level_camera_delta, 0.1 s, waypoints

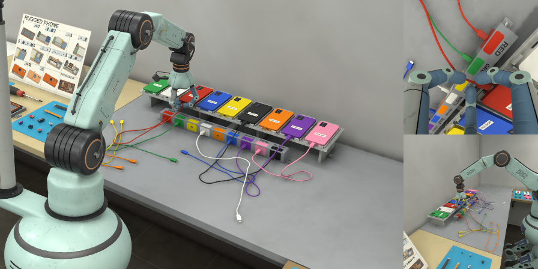R -80 930 1693, -3 100 -4, 51 5 86, 17, tips 0 -17 132, 14 8 132, -14 8 132. Base. Camera 1019, 0 53 85, 100 0 0

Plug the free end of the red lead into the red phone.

R502501500501497499499t500499500i500500500m501500500 B500500500
